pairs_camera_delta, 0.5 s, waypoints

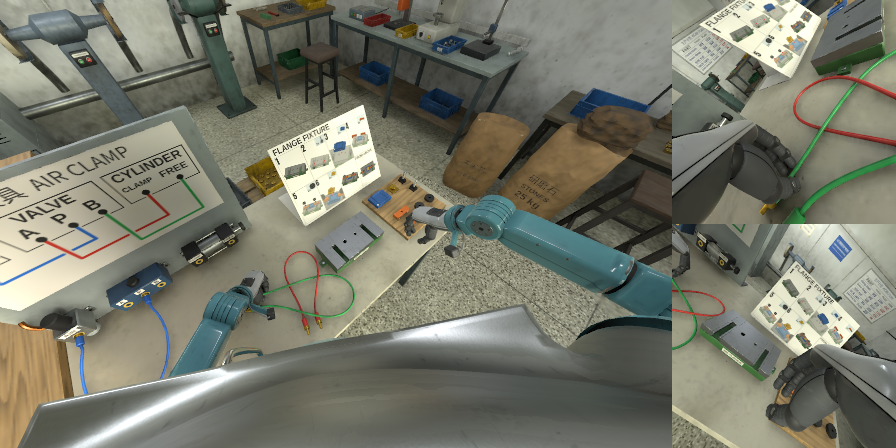R 231 34 646, 0 56 83, -58 -67 46, 20, tips 15 29 124, 24 64 126, 6 64 125. L -229 215 701, 0 59 81, 8 81 -58, 12, tips 15 -33 124, 24 -59 126, 6 -61 125. Base. Camera 716, 0 -56 -83

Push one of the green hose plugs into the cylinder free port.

R: position x=+0 y=+0 z=+0 thumb thumb_x=+0 thumb_y=+0 thumb_z=+0 index index_x=+0 index_y=+1 index_z=+0 middle middle_x=+0 middle_y=+0 middle_z=+0 | L: position x=+0 y=+1 z=+2 rotation rx=+0.0 ry=+0.1 rz=+0.0 grip=-12 thumb thumb_x=+0 thumb_y=-8 thumb_z=+0 index index_x=+0 index_y=+11 index_z=+0 middle middle_x=+0 middle_y=+10 middle_z=+0
